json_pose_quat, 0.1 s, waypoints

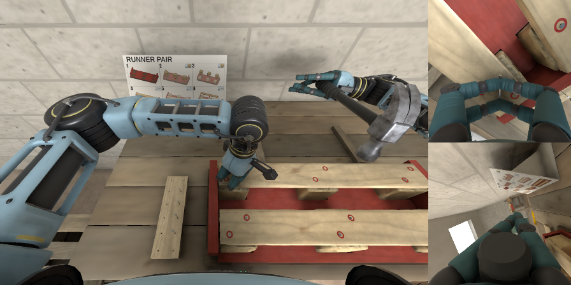R 587 -273 237, 25 97 0, -31 8 -95, 0, tips 19 22 128, 19 30 141, -19 11 140, -19 -12 140. L 341 -64 77, 0 0 -100, -73 68 0, 0, tips 19 5 108, 19 -4 108, -19 -4 107, -19 5 108. Base. Head 0 50. Camera 131 -3 490, 63 0 -77, 0 -100 0
{"right": {"position": [0.587, -0.273, 0.237], "rotation": [0.707, -0.677, 0.202, 0.028], "gripper": 0.000, "thumb": [0.019, 0.022, 0.128], "index": [0.019, 0.030, 0.141], "middle": [-0.019, 0.011, 0.140], "ring": [-0.019, -0.012, 0.140]}, "left": {"position": [0.341, -0.064, 0.077], "rotation": [0.000, -0.398, 0.917, -0.001], "gripper": 0.000, "thumb": [0.019, 0.005, 0.108], "index": [0.019, -0.004, 0.108], "middle": [-0.019, -0.004, 0.107], "ring": [-0.019, 0.005, 0.108]}, "base": [0.000, 0.000, 0.000], "head": [0.002, 0.880]}

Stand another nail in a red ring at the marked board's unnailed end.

{"right": {"position": [0.587, -0.272, 0.238], "rotation": [0.701, -0.678, 0.218, 0.043], "thumb": [0.019, 0.055, 0.091], "index": [0.019, -0.029, 0.121], "middle": [-0.020, 0.002, 0.138], "ring": [-0.019, -0.011, 0.140]}, "left": {"position": [0.341, -0.064, 0.078], "rotation": [0.001, -0.400, 0.917, -0.001], "thumb": [0.019, 0.004, 0.107], "index": [0.019, -0.003, 0.107], "middle": [-0.019, -0.002, 0.106], "ring": [-0.019, 0.003, 0.106]}, "base": [0.000, 0.001, 0.000], "head": [0.000, 0.881]}
